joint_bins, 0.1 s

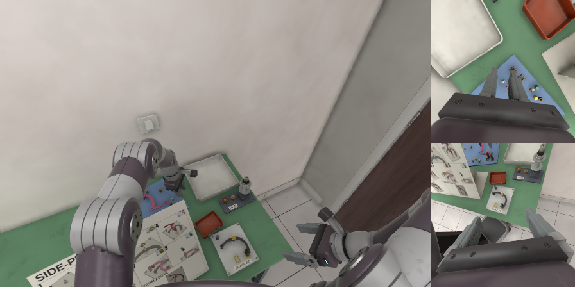R joints 53 8 33 135 65 43 13, 266 -233 256, 36 55 -75, 79 -61 -7, 94. L joints 0 51 32 61 15 34 62, 539 159 97, 3 -14 -99, -96 27 -7, 26. Torso joints 814. Base. Camera 25 0 893, 72 1 -70, 1 -100 0

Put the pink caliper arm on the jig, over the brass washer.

128 128 128 128 128 128 128 255 134 131 126 125 123 133 112 71 128 128 128 128
